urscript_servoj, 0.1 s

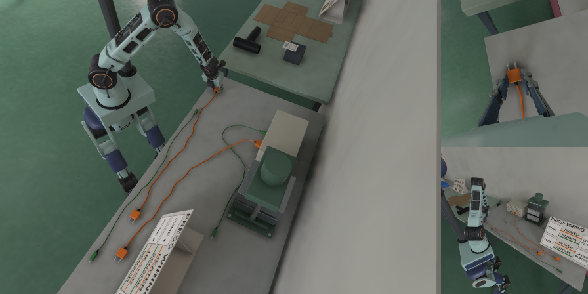R joints -58 42 11 113 52 15 -99, 160 519 28, -17 38 -91, 91 41 0, 33. Torso joints 381. Base. Camera 923 -224 1071, -37 40 -84, 66 74 6
servoj([-1.0096, 0.7360, 0.1859, 1.9646, 0.9045, 0.2545, -1.7270])
rq_move(195)
set_torso([0.381])
set_base([0.000, 0.000, 0.0000])

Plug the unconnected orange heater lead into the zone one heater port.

servoj([-1.0158, 0.7242, 0.1818, 1.9727, 0.9131, 0.2483, -1.7096])
rq_move(255)
set_base([0.000, 0.000, -0.0001])
